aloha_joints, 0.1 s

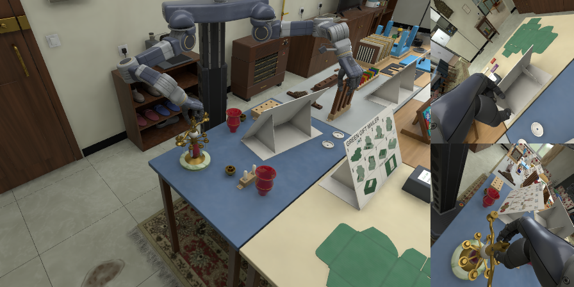R joints 63 77 -81 82 113 -95 -84, 424 -272 238, 0 0 -100, -28 96 0, 17, tips 15 30 125, 23 62 125, 6 63 126, -10 43 56, -22 42 51. L joints 62 95 -78 83 72 -71 31, 580 358 351, 0 5 -100, -99 -15 -1, 12, tips 15 -28 124, 15 -66 125, 6 -43 74, -10 -40 66, -21 -39 60. Torso joints 646. Base. Camera 1410 -500 917, -74 25 -63, 32 95 0
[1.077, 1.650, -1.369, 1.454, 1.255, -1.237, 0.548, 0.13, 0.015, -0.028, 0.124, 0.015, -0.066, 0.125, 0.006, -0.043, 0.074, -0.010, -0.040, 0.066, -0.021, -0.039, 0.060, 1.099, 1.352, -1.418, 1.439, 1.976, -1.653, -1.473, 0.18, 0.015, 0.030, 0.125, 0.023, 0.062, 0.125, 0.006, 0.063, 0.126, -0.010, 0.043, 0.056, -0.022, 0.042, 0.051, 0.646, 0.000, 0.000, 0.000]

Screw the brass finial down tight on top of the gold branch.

[1.077, 1.650, -1.369, 1.454, 1.255, -1.237, 0.548, 0.13, 0.016, -0.027, 0.124, 0.016, -0.066, 0.125, 0.006, -0.044, 0.074, -0.010, -0.040, 0.066, -0.022, -0.039, 0.059, 1.106, 1.348, -1.421, 1.443, 1.972, -1.652, -1.476, 0.03, 0.017, 0.056, 0.115, 0.022, 0.051, 0.121, 0.006, 0.048, 0.119, -0.010, 0.043, 0.056, -0.021, 0.041, 0.052, 0.646, 0.000, 0.000, 0.000]
